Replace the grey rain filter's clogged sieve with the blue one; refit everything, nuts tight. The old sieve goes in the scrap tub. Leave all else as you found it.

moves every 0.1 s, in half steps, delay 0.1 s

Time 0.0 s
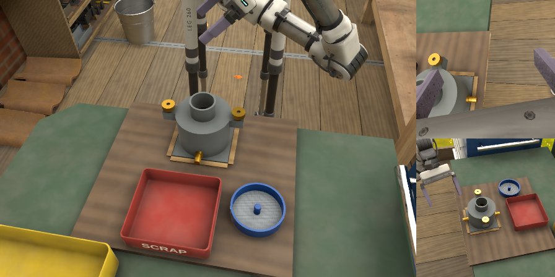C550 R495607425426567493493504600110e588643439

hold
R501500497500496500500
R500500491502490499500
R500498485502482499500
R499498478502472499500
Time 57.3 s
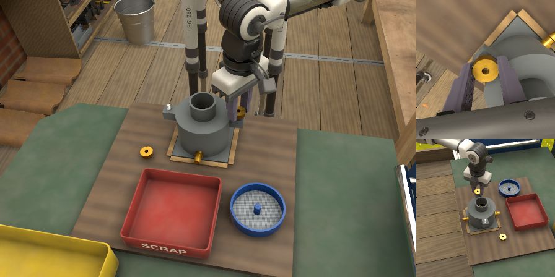C550 R515635384500600500433500426029e585586440

R500498500500390500500
R500498500500394500510
R500498500500418500500e495472513
R500498500500456500500
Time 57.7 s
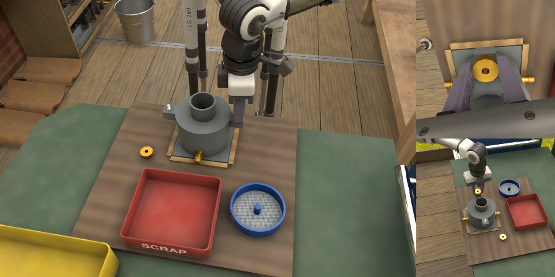C550 R515635384500600500506500400029e584582441

R500498500500520500500
R500498500498578501500
R500500500500606500500
R500502500500610500500
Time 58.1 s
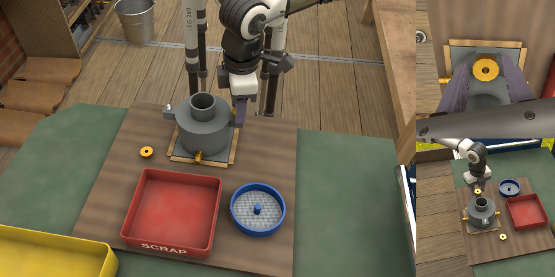C550 R515634384500600500499500400039e584584441

R500500500500610500500e507548482
R500502500500610500500
R500502500500610500500e501530487
R500500500499610498500e498504496
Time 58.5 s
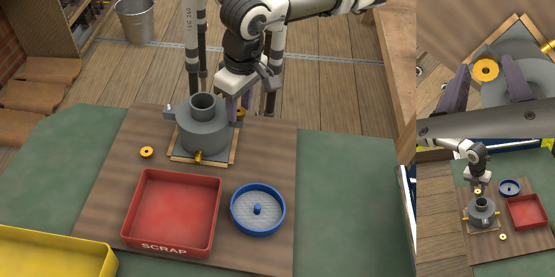C550 R515634384500600500427500432039e586593437

R500498500497610499500
R500500500500612500500e502494504
R500502500500612500500
R500500500500610500500e501496502
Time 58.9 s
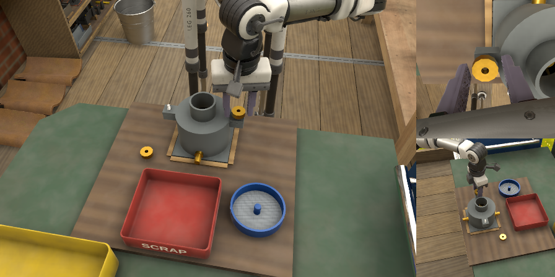C550 R515635384500600500400500507039e586594436

R500500500500610500500e502496504
R500498500500610500500e500500500
R500500500500610500500e501498502
R500500500500610500500
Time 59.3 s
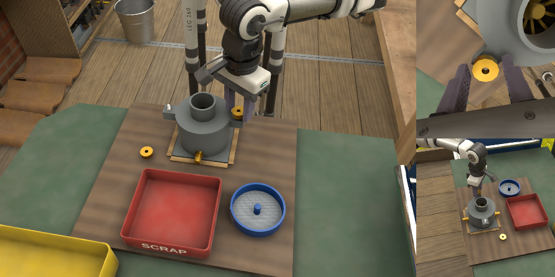C550 R515634384500600500436500577039e586594436

R500500500500610500500e501498502
R500500500500610500500e500500500
R500500500500610500500e499492503
R500500500500612500500e501498502
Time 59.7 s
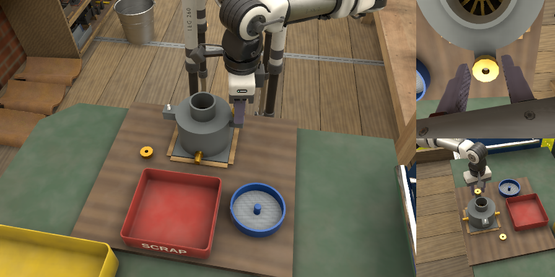C550 R515635384500600500502500600039e586594436

R500500500500612500500
R500500500500610500500e499502498
R499500498500610500500e500500500
R500498500499610498500e501496502
